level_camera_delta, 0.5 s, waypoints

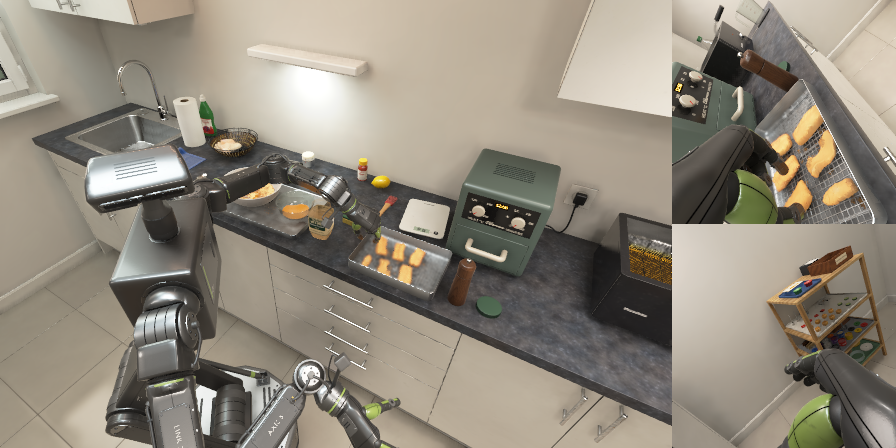R 143 801 308, 89 43 13, 14 0 -99, 96, tips 15 -12 123, 21 106 124, 4 106 126, -13 107 121, -27 101 104. L 108 778 880, 11 95 27, -93 0 38, 20, tips 15 -22 125, 15 -71 125, 7 -44 74, -10 -41 66, -21 -39 60. Base. Camera 911, 0 63 77, 100 -1 0

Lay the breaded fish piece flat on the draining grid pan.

R500501500t500499500i500500500m500500500r500499500l499503498 L505406515485505506501t500500500i500500500m500500500r500500500l499500499 B500500500
